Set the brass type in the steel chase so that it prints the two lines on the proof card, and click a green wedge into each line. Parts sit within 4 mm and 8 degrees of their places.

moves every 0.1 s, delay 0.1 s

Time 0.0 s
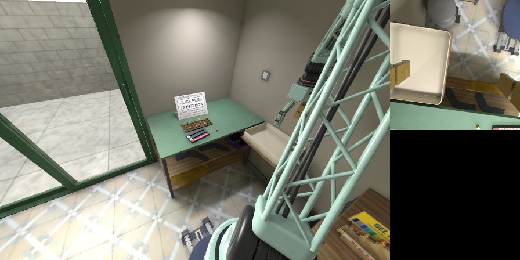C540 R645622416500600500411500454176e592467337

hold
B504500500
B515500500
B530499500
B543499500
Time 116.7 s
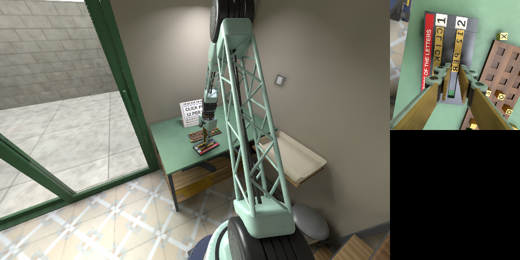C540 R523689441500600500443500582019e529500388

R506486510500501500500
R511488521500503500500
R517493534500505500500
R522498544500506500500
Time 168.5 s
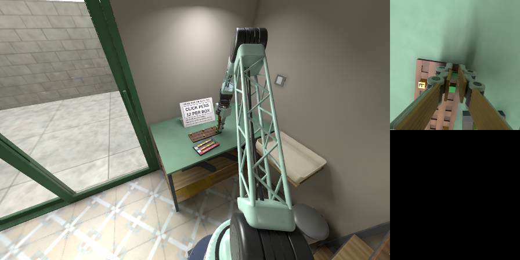C540 R558690483500600500546500411013e552519402

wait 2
R500495500
R500489500
R500483500
R500482499
R497484491500499500500
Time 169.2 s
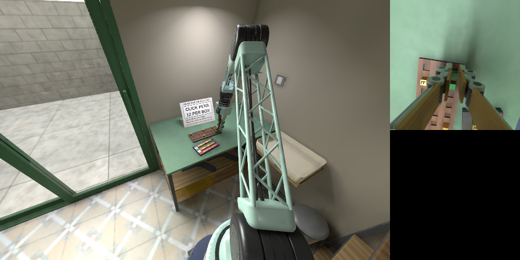C540 R558686483500600500546500411013e552516400

R493488482500498500500
R489494470499497500500
R486497461499496500500
R483499455499495500500
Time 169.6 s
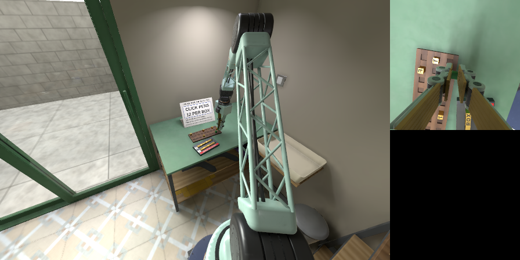C540 R555680475500600501548501412013e550508395

R482499452498495500500
R483500454498496500500
R485502459497496501500
R488507468497496501500
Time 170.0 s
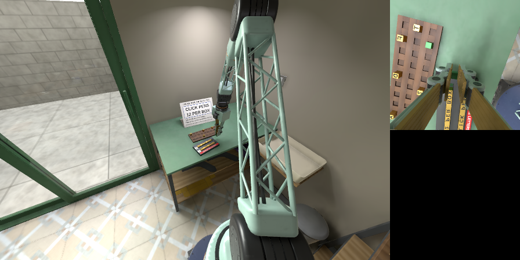C540 R547680452501600503555502416013e545496386

R492511478
R496508488498499500500
hold
hold
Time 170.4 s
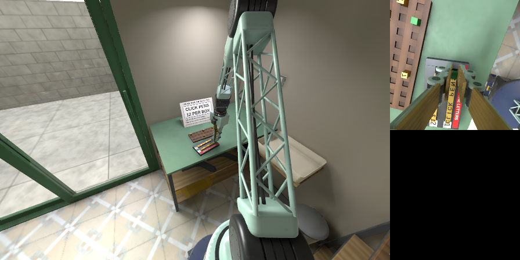C540 R544683444500600501557500418013e543496385

hold
hold
hold
R500501500
R500503500
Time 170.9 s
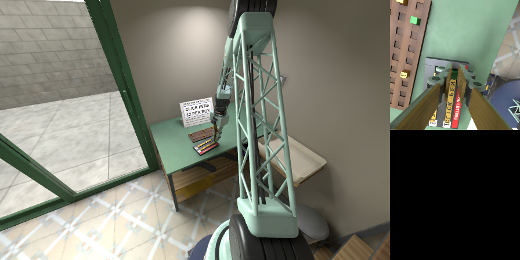C540 R544683444500600500558500418013e543496386

R500505500
R500506500
R500506500
R500505500
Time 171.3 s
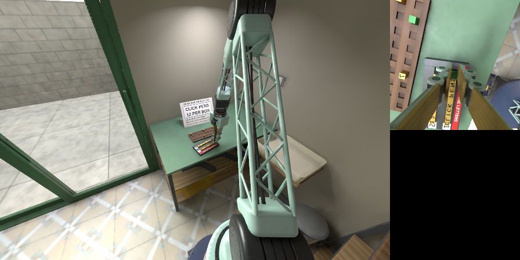C540 R544686444500600500558500418013e543498387

R500505500
R500505500
R500505500
R500505500
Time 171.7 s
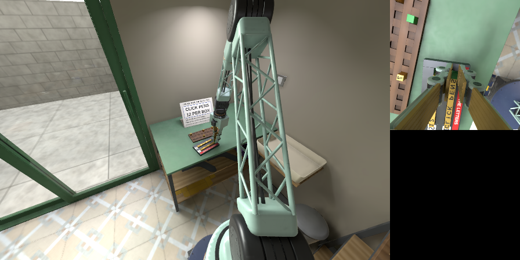C540 R544688444500600500558500418013e543500388

R500505500
R500506500
R501506501
R501506501
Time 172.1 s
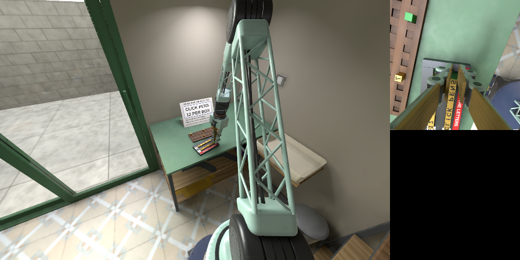C540 R544690444500600500558500418013e543501390

R500507500
hold
R500505500
R500503500
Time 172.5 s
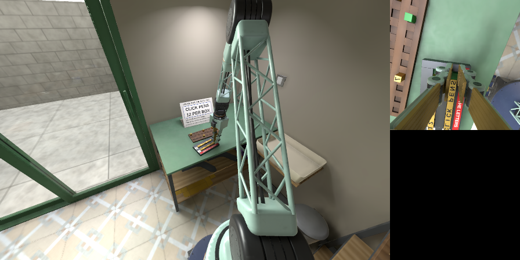C540 R544690444500600500558500418013e543501390

R500501500
R500498500
R500497500
hold
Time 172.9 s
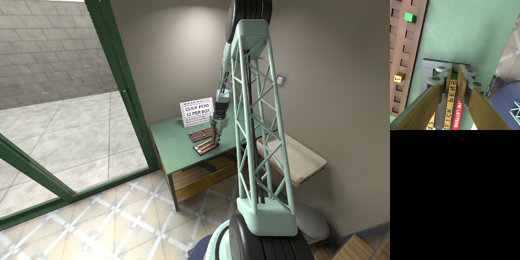C540 R544690444500600500558500418013e543501389

hold
hold
R500498500500500501500
R500500500500500501510
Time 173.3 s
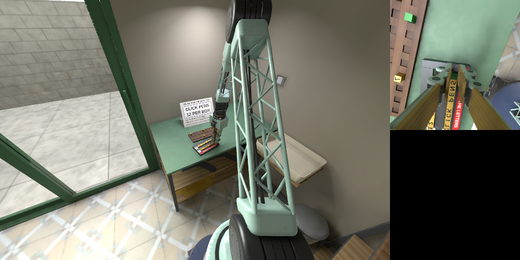C540 R544690444501600500558500418013e543501389

R500500500500500500506
R500500500500500499500
hold
R500500500
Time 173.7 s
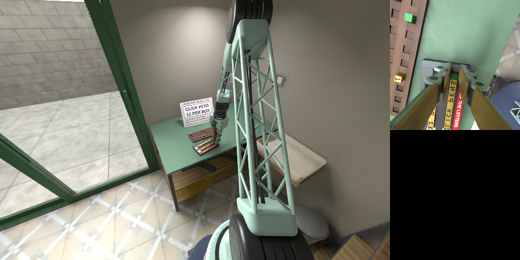C540 R544690444500600500558500418019e543501389

hold
hold
hold
R500495500
R500490502
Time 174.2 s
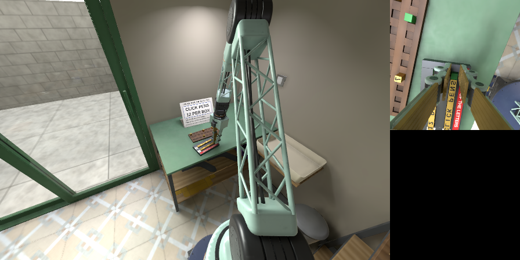C540 R544690444500600500558500418019e543501389

R502485511500501500500
R505486523500503500500
R508491537499505500500
R509498549499506500500
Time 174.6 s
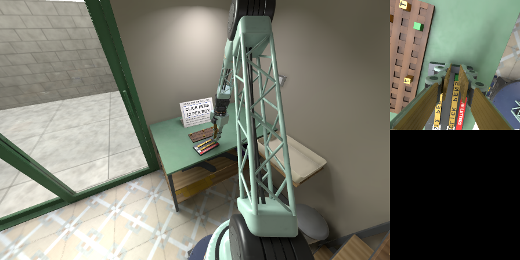C540 R545684449500600501556500417019e544499388

R510501554500506500500
R510502551501506500500
R508505542502505500500
R506509530502503500500
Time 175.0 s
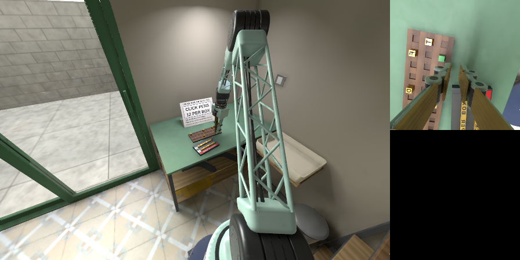C540 R550684473500600498547498412019e547512398

R503507515
R501503505
hold
hold
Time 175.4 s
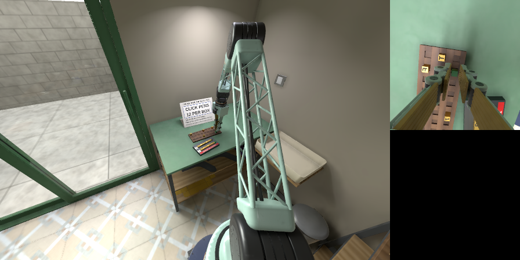C540 R551686479500600499546499411019e548515400

R500505500
R500508500501498500500
R500509501
R500506500
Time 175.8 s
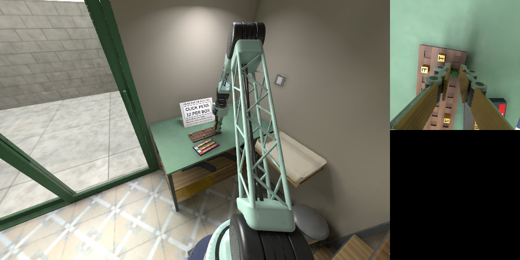C540 R551688479500600500547500412019e548516400

R500504500
R500502500
hold
R500501500500500500481
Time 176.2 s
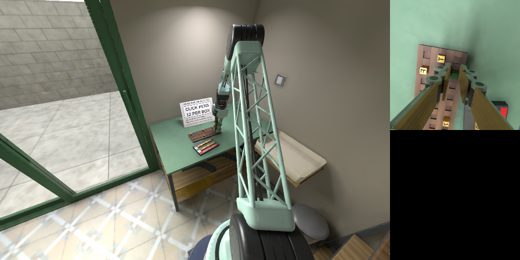C540 R551690479500600500547500412019e548517401

hold
R500500500
hold
hold
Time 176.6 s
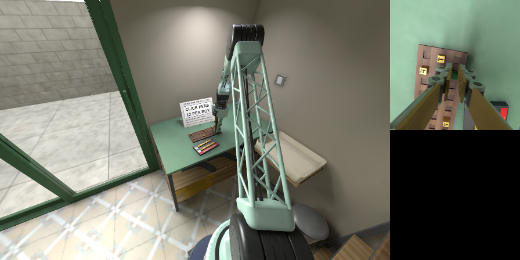C540 R551690479500600500547500412013e548517401

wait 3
R500495500
R500489500
R500483500
R499482499
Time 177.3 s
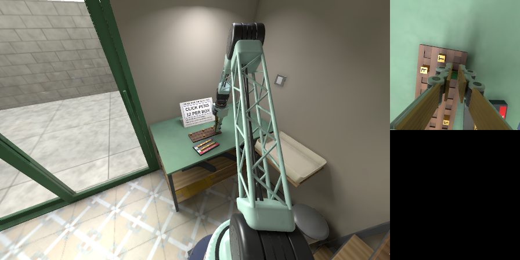C540 R551687479500600500547501412013e548515400

R496484491499499500500
R492488482499498500500
R487493471500496500500
R482498463500495500500
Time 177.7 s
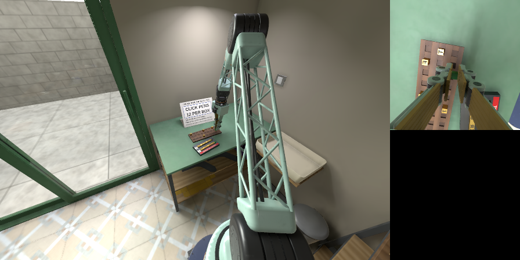C540 R549680475500600501549501413013e547509395

R480500459499495500500
R481501460498495500500
R486506468497496500500
R490511478498497500500
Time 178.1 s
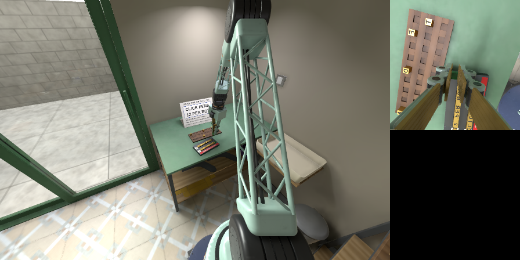C540 R541680458500600502555502417013e541499388

R495510489
hold
R500499500499500501500
hold
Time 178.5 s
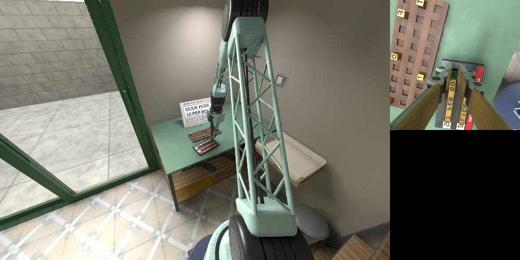C540 R538683452501600501557500418013e539499388

hold
R500501500
R500503500
R500504500
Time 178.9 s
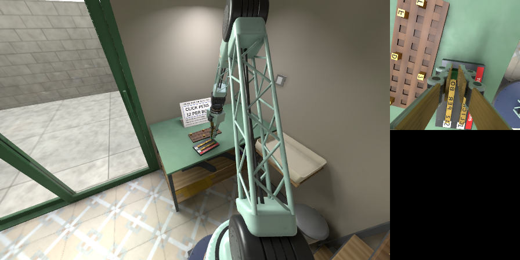C540 R538683452500600500557500418013e540499388

R500505500
R500505500
R500505500
R500505500
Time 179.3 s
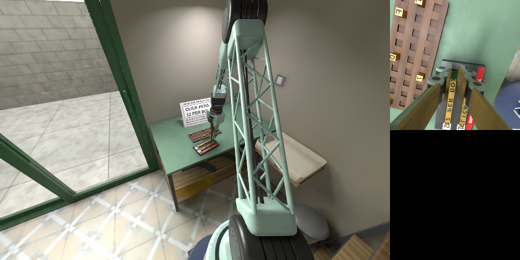C540 R538686452500600500557500418013e540501389

R500505500
R500506500
R500506500
R500505500
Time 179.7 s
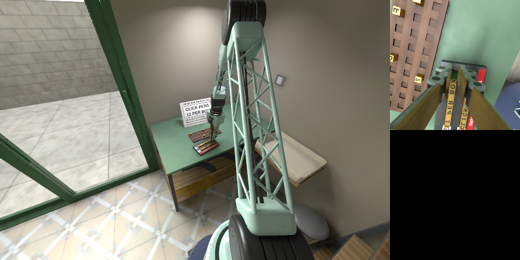C540 R538688452500600500557500418013e540502391

R500505501
R500506500
R500506501
R500507500
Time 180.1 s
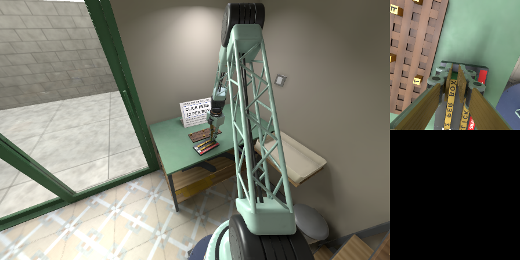C540 R538690452500600500557500418013e540504392

hold
hold
R500504501
R500502500
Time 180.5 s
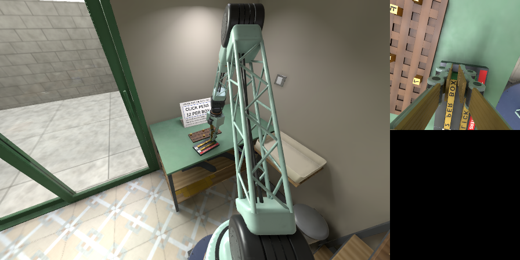C540 R538690452500600500558500418013e539504392

R500499500
R500497501
hold
hold
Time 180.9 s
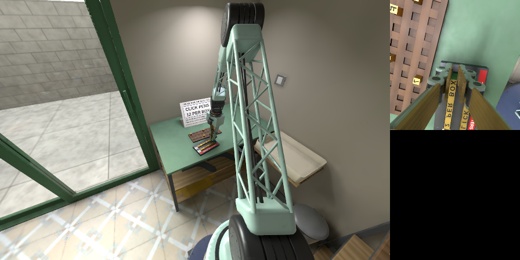C540 R538690452501600500558500418013e539504392

hold
R500498501
R500500501500500500510
R501500501500500501506
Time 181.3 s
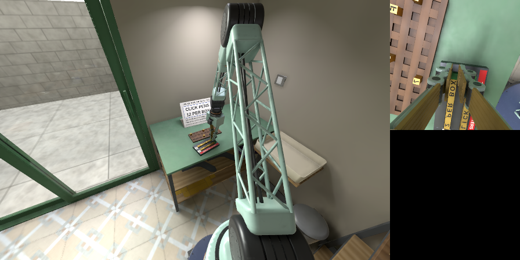C540 R538690452501600500558500418013e539504392

hold
R500500500
hold
hold
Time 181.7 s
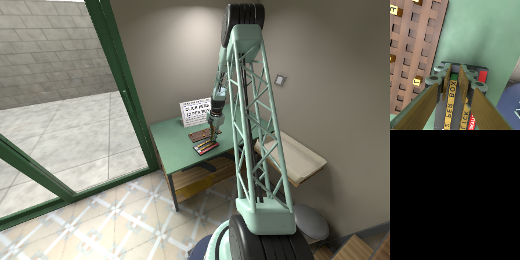C540 R538690452500600500558500418019e540504392

hold
R500494500
R501488500
R501480499
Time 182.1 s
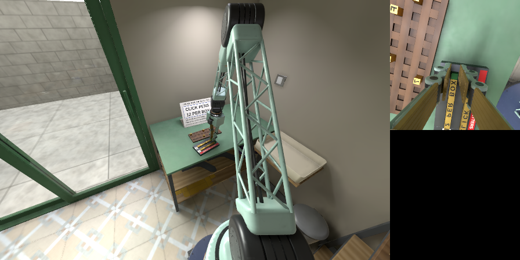C540 R538689452500600500558500418019e540503391

R501475498500500500540
R502468496500500500540
R504464494499500500540
R505464494499500500540
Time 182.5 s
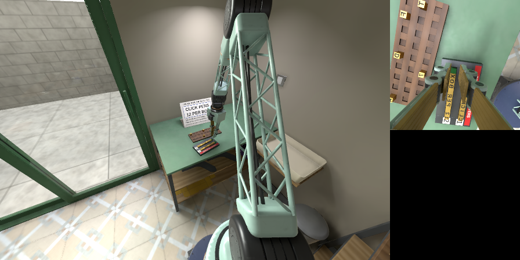C540 R539676451500600501558501418027e541492382

R504468494499500500540
R503475495499500500540
R503483496499500500528
R502492498
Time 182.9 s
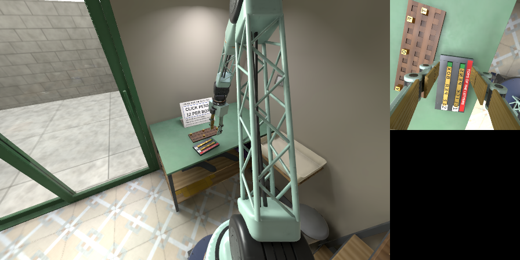C540 R541664449500600501558501418077e541486376

hold
hold
hold
hold
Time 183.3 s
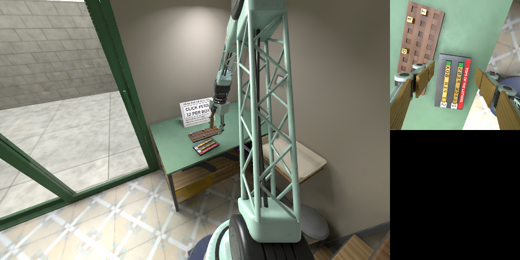C540 R541662448500600500558501418090e542485374

hold
hold
hold
hold
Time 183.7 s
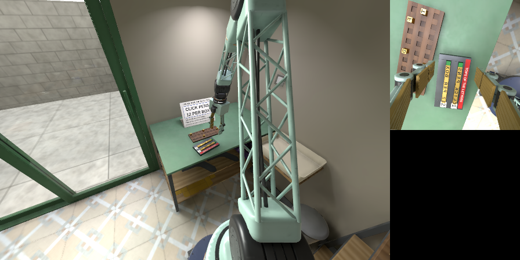C540 R541662448500600500558500418090e542485375

hold
hold
hold
hold
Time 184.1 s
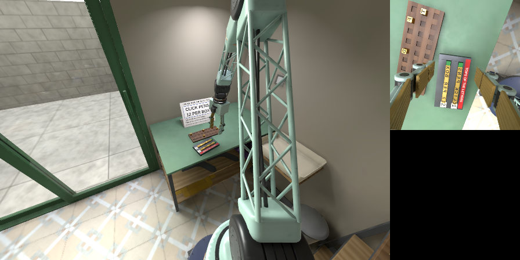C540 R541662448500600500558500418090e542485374

done
